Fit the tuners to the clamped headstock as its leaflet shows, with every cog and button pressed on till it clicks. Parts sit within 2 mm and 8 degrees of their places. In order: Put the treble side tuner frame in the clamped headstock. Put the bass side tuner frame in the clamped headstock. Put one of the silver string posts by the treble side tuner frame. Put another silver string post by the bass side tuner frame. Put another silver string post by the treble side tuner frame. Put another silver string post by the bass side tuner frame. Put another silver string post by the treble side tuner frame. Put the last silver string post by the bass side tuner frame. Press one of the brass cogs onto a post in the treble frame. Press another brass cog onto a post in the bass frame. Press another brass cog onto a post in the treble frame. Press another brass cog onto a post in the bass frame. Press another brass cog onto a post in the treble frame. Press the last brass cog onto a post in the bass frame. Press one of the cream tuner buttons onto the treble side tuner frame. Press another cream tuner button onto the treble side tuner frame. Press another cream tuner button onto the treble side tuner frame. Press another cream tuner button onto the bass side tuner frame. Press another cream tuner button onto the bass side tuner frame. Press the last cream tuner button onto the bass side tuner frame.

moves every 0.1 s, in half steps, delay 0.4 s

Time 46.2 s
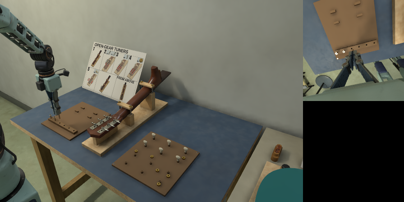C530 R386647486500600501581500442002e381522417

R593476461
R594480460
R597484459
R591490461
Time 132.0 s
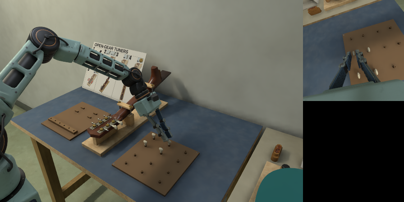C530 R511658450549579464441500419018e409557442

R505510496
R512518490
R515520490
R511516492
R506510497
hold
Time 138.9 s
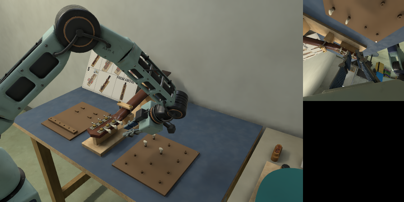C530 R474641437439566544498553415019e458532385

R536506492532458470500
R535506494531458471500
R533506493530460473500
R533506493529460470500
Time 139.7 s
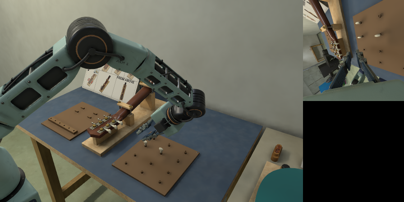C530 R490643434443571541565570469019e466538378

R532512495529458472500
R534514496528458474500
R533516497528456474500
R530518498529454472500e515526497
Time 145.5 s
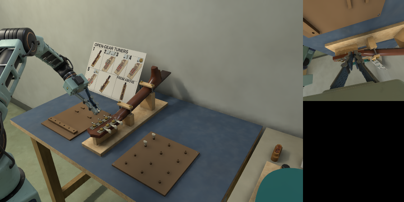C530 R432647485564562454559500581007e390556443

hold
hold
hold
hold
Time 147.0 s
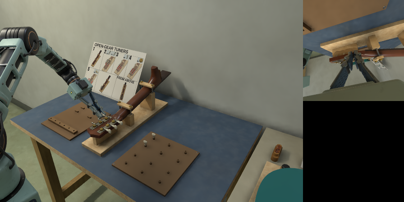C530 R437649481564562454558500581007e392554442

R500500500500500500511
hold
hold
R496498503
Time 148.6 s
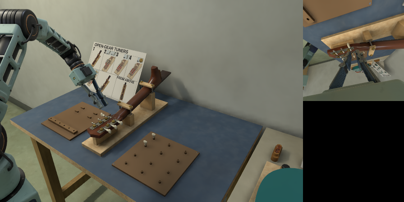C530 R443636482551578463559500581018e399539434

R590518464534500547500
R591524462534500546500
R588530463534500546500
R589536466534500547500e624562435
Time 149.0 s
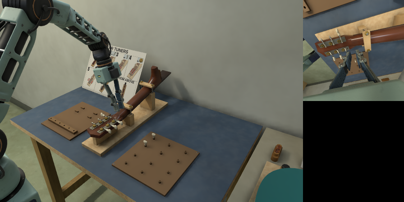C530 R462636473519597486558501581018e420523414

R584542466534500547500
R579548467534500546500
R570554472528500540500
R558560477523500533500
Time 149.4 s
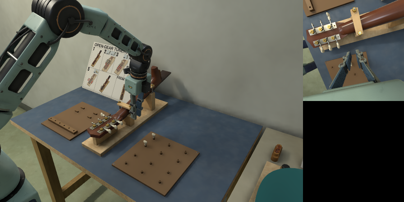C530 R482641465484598511559500581018e445526398

R532552490515500519500
R507536499
R495518504500500500500
hold
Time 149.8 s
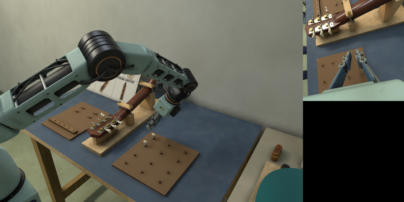C530 R498651459454583532558501581018e470548386

hold
hold
R500500500
hold
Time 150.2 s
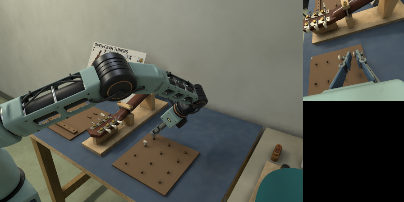C530 R500658459450579536558500581018e476561384

hold
R494510503
R489518508
R488520510
R489514508
R494508503
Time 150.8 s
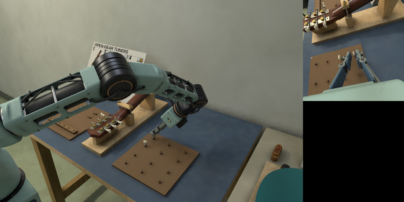C530 R500658459450579536558500581018e476560384

hold
hold
R500500500500500500482
hold
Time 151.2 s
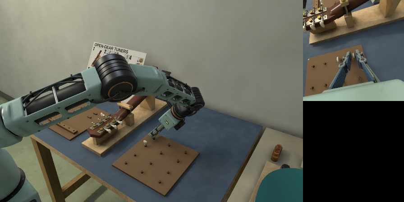C530 R498662460450579535558500581018e476562385

hold
hold
hold
hold
hold
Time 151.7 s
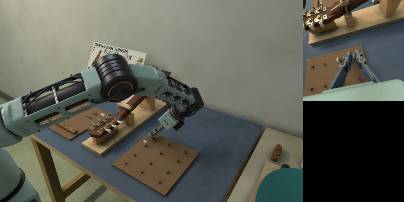C530 R498662460450579536558500581011e476562385

hold
R500482500
R496462503
R481446506495500493500
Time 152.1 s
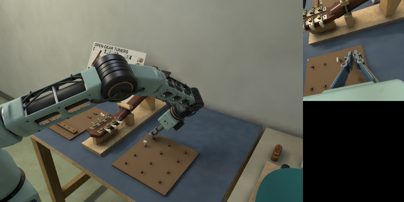C530 R498662460450579536558500581007e476562385

R463438510488500484500
R446432516479500471500
R434430521472500463500
R423434525470500459500
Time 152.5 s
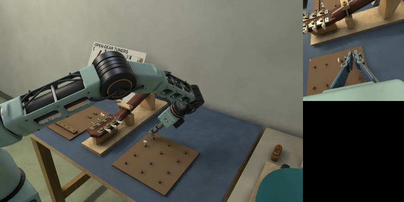C530 R498658461450579536558500581007e475559385

R418442526468500458500
R416454525468500458500
R412462528468500458500
R408472528468500458500
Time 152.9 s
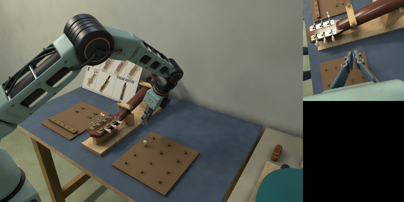C530 R487644464467591524559500581007e460535389

R404482530466500457500
R401496528466500457500
R403508528469500456500
R404522526469500456500
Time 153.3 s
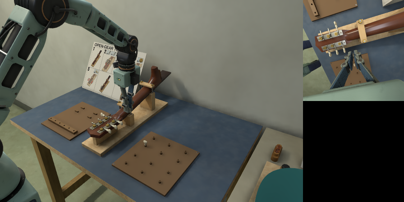C530 R468633469498600501559500581007e433520401

R408534523469500456500
R414550520468500458500
R425560512470500459500
R451562499478500470500
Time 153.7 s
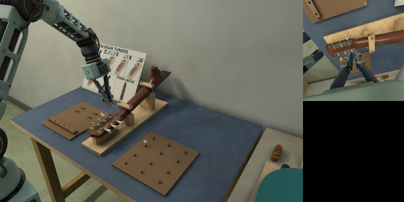C530 R448631475530593478559500581007e412522416

R479556489485500481500
R506536480494500490500
R519520481497500496500
R514506487
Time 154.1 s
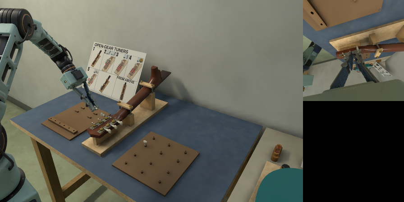C530 R429641480557571459559500581007e394542435

hold
R500500500
hold
hold
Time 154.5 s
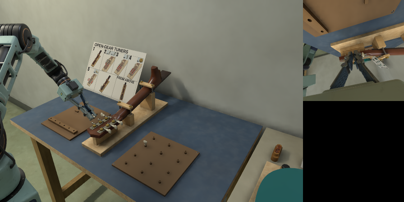C530 R428649476564561454558500581007e389551440

hold
hold
R507502495
R515502490
R515500490
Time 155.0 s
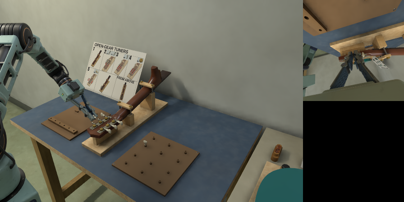C530 R429649476564562454558500581007e390550440

R510500494
R510500494
R510500494
R507500495
hold
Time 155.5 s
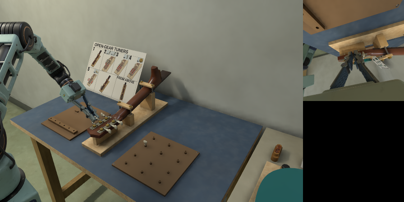C530 R431649474564562454558500581007e391549439

hold
R503500499
R500500500500500500514
R500502500500500500512
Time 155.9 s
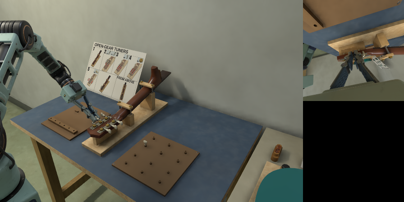C530 R432649473564562454558500581007e391548439

hold
hold
R499496502
R488486510
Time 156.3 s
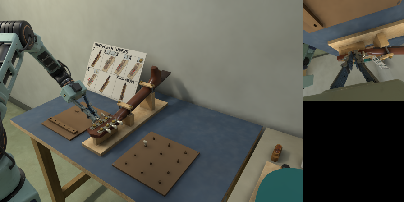C530 R432649473564562454558500581011e391548439

R474474518
R471466521
R481460515503500504500
R509454500509500514500
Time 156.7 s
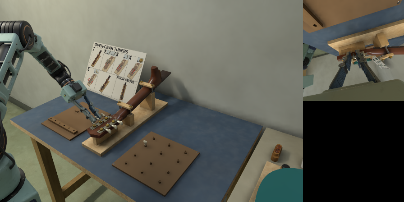C530 R432649474564562454558500581019e391548439

R538448484517500523500
R565452471525500534500
R579462463529500543500
R588474459532500547500
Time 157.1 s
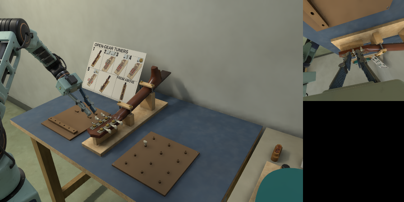C530 R427641477563564455558500581019e389546438

R589486457532500547500
R590500455532500547500
R590510455532500547500
R589518457533500545500
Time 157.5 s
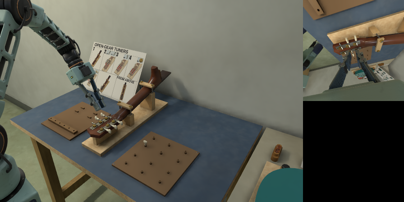C530 R442632471542586470558500581019e403525421

R589526457533500545500
R585538455532500547500
R581544459533500545500
R580552461534500546500
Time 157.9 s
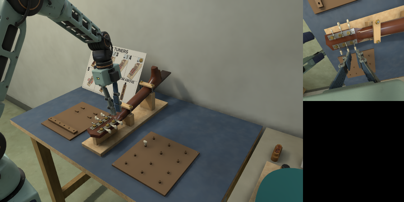C530 R461632461509599493558500581019e421515401

R574558463533500545500
R564566469528500540500
R549568476522500530500
R524554488514500517500e550572488
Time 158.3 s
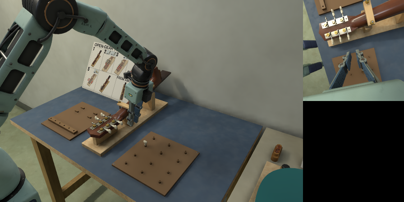C530 R479640452475595518558500581019e445521387

R505538498
R498520504500500500500
R498506499
hold
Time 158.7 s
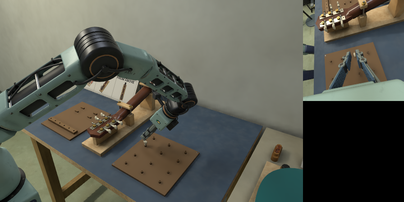C530 R492654446451580535558500581019e470544377

hold
hold
hold
hold
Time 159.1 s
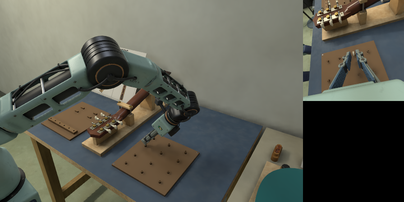C530 R492658446450579536558500581019e473549377

R495510504
R488518510
R485520510
R489518508
hold
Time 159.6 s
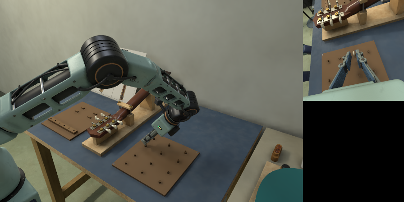C530 R492658446450579536558500581019e472548377

R498504504
R499500502
R500500500500500500481
hold
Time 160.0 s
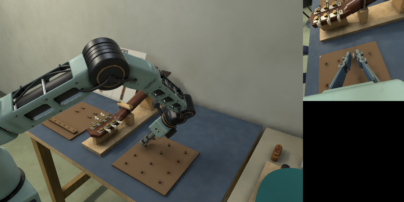C530 R489662448450579536558500581019e473550378

hold
hold
hold
hold
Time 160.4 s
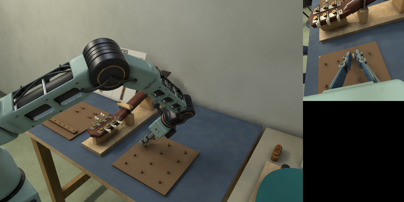C530 R489662448450579536558500581013e473550379

hold
hold
R498482499
R495462502
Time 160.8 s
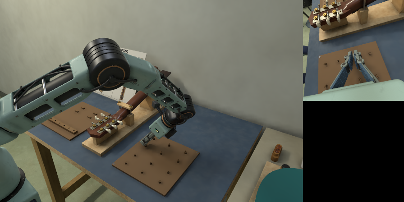C530 R489662448450579536558500581007e473550378

R480444507495500493500
R465436515489500483500
R447430522479500471500
R435430524471500462500
R425436530468500458500
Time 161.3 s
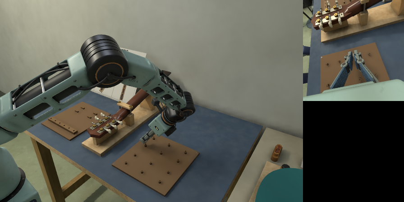C530 R489658448450579536558500581007e472547378

R422444531468500458500
R419454532468500458500
R414462533468500458500
R408472537466500457500
